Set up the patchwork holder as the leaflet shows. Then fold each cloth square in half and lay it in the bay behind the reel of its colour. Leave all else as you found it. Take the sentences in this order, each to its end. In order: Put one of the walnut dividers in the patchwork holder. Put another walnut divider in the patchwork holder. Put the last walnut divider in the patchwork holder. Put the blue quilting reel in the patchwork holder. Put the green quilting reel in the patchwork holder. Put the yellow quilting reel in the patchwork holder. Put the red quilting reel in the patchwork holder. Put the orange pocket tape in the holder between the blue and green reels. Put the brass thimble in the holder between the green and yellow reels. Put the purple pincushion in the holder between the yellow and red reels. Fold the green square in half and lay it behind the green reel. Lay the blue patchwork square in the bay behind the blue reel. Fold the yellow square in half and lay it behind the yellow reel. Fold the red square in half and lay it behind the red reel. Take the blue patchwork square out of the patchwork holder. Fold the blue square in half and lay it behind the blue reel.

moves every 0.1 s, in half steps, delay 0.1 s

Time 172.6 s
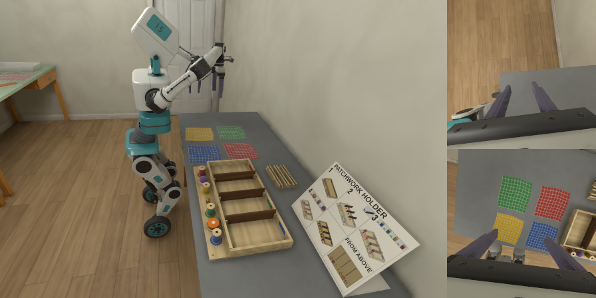C533 R496622604500600500531500405128e475568533 L450653694492596528596500527058e394570714

hold
R498502501
R494504505502500504500
R486510513506502508500
R480514520508502514500e505506498
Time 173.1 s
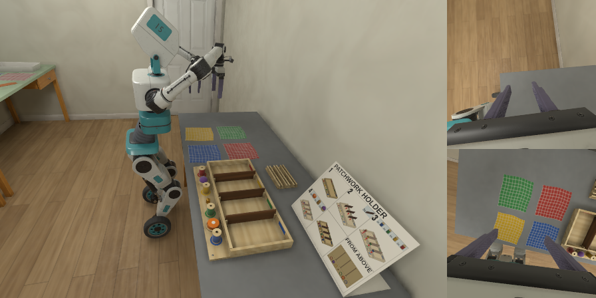C533 R495623605498600501530502405128e476568533 L450653694492596528596500527058e394570714

R471518524510502517500e505506498
R462520532514504522500e507510497
R454520538517508528500e511516495
R450518544518510531500e514518496
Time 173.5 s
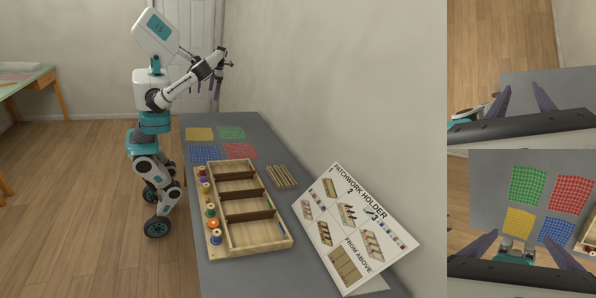C533 R487628612481597513525517405128e478571532 L450653694492596528596500527058e394570714

R443514550520512535500e514520496
R439506556521516541500e515522495
R438498558523522547500e517524494
R441490564523526551500e516526491
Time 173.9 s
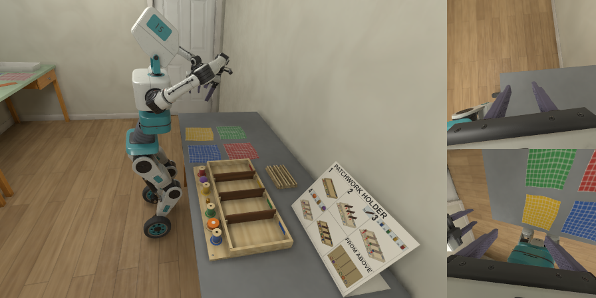C533 R474629624456584531505537407128e481576531 L450653694492596528596500527058e394570714

R449482567520530555500e517532490
R459472571520536559500e518534492
R475466571517540562500e517534490
R494462570512546567500e517536490
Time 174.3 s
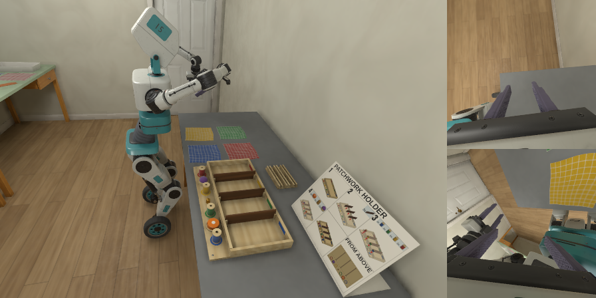C533 R465625638438558553468544416128e484581530 L450653694492596528596500527058e394570714

R518464569508550571500e517538490
R540474565502554574500e517540488
R565488561497558576500e516542486
R585512554489562579500e514542487
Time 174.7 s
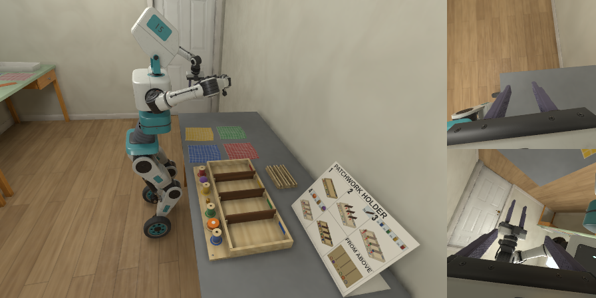C533 R471618653443522580422516440128e487588528 L450653694492596528596500527058e394570714

R606540547482566582500e513542490
R619570541472568580500e512538497
R620592532467568572500e510528507
R608598526463564558500e507514521
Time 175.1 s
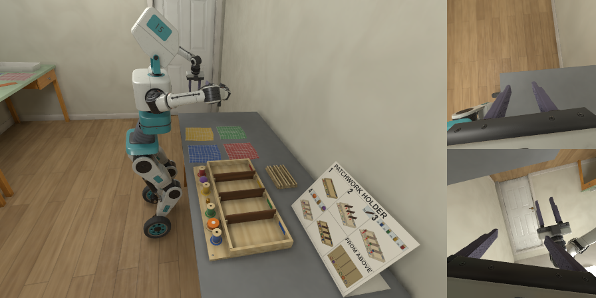C533 R495629662480512597411456487128e490597527 L450653694492596528596500527058e394570714

R599592519461560546500
R590582510463560539500
R582576498465560533500
R576570484467560530500e501498537
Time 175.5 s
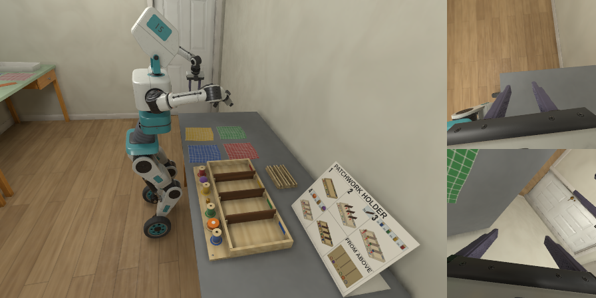C533 R516649665516538591438432539128e492598533 L450653694492596528596500527058e394570714

R568568470471560528500e499496538
R558562459474560525500
R555556447474562525500
R551552433477566526500
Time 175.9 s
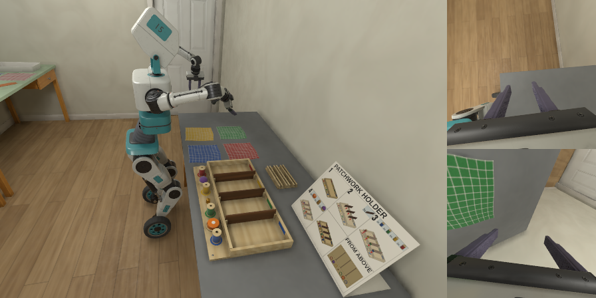C533 R530664657541562567480435573128e492598541 L450653694492596528596500527058e394570714

R553548417477570528500
R551548403480574533500
R538544400484574538500
R522536407489568540500
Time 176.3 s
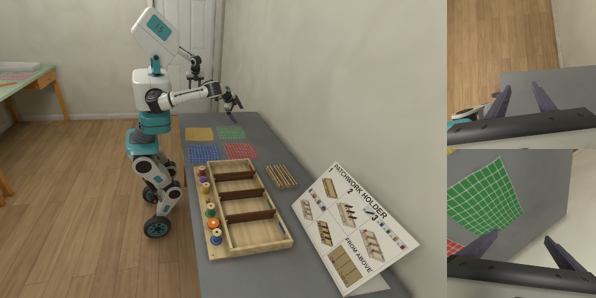C533 R541675638550581530537449578128e491597548 L450653694492596528596500527058e394570714

R507528422493560538500e502510510
R495522434495552537500e502508510
R483518446496546535500e501506508
R479512457497540532500e501506508
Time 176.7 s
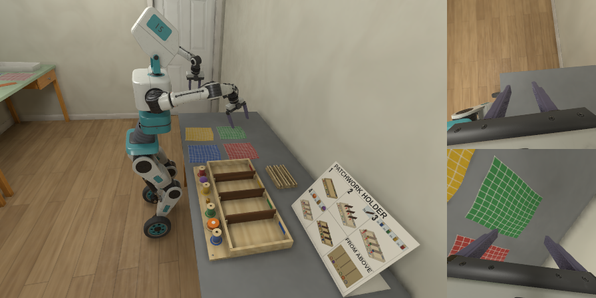C533 R541681622531595507579470553128e492600549 L450653694492596528596500527058e394570714

R476506467498534529500e501506508
R476502476499528527500e501506506
R477500482499524522500e501504506
R481498487497520519500
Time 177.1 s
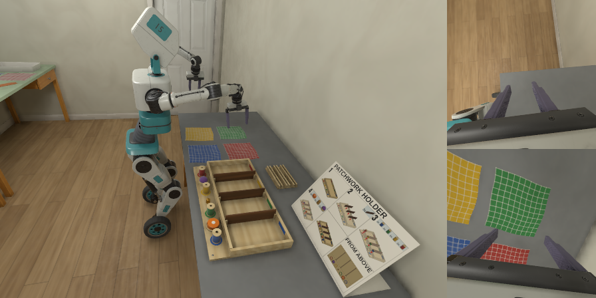C533 R536682615511599501594489531128e492601550 L450653694492596528596500527058e394570714

R484498489498514514500
R489498494500510511500
R492498497501506506500
hold
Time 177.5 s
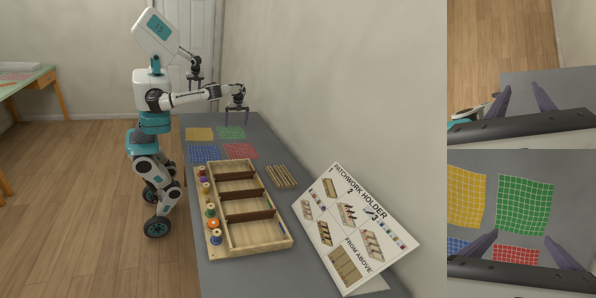C533 R532681613501600500598499521128e492602551 L450653694492596528596500527058e394570714

hold
R500500500
hold
L500498504
L499496512498502501500
L497496517496502500500e482504508
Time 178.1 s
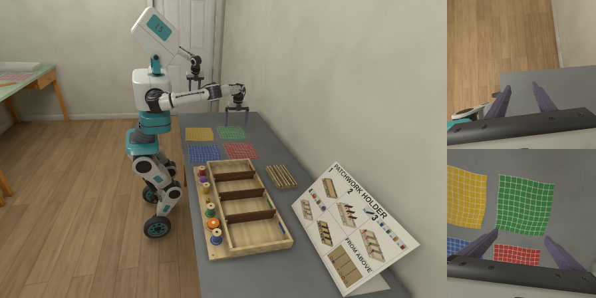C533 R532681613500600500598500521128e492602551 L450653694492596528596500527058e394570714

L497494523496504500500e477504508
L495494528496506500500e471506509
L493492534493506499500e466510511
L490492537491506500500e461514515
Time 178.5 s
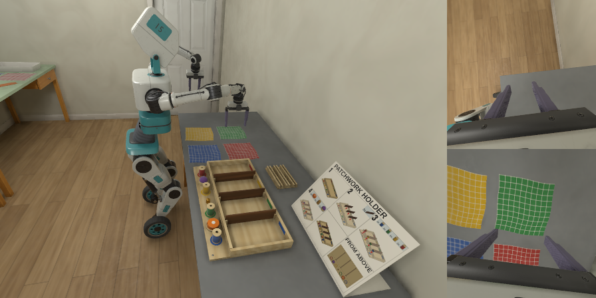C533 R532681613500600500598500521128e492602551 L449652699493596525597501524058e389572716

L486494541489510500500e459520516
L485498544488512499500e455524516
L484500547488514497500e453530517
L481504546486516498500e451536518
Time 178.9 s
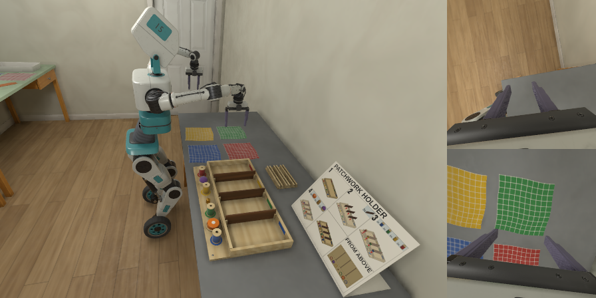C533 R532681613500600500598500521128e492602551 L447650708495598517598502517058e379576720

L480510544483520497500e453540517
L480516539480524496500e454548519
L481524535480526494500e455554518
L483532530477530493500e460562518
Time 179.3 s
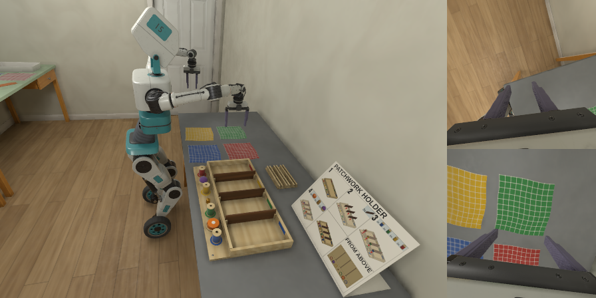C533 R532681613500600500598500521128e492602551 L442653719501600502600499499058e366589725

L486538522475536489500e468570517
L492546512476540486500e472578515
L500552500475544483500e484582514
L507556490476550480500e494582511
